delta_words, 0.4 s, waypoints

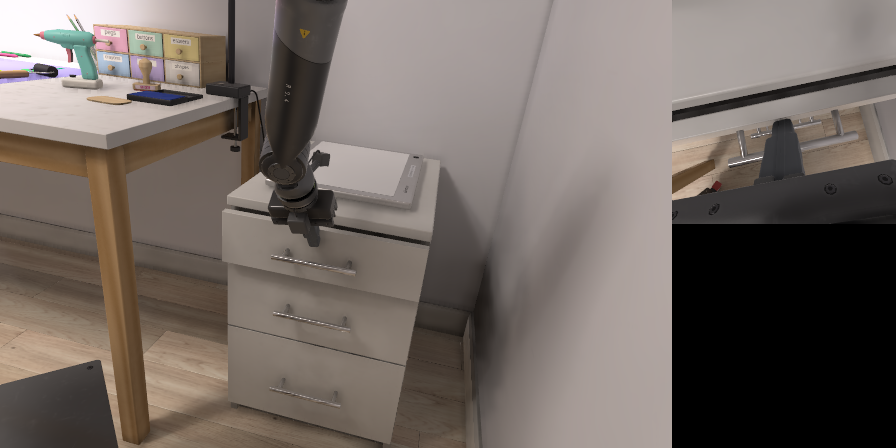R -7 383 791, 24 85 47, 96 -15 -22, 0. Camera 942, 4 40 92, 100 -9 0

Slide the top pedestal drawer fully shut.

R right 5 away 19 tipaway 0
